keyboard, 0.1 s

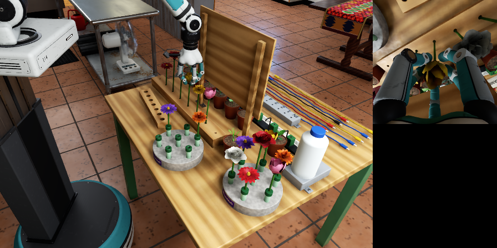R 20 597 1082, 0 100 0, 79 0 62, 29, tips 0 -22 146, 23 -7 146, 14 19 146, -13 18 147, -22 -7 147. Base. Camera 1578, 1 61 79, 100 -1 0

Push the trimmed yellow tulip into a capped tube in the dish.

> f1 w1 x5 thumb 0 0 -1 index 0 0 -1 middle 0 0 -1 ring 0 -1 -1 little 1 0 -1
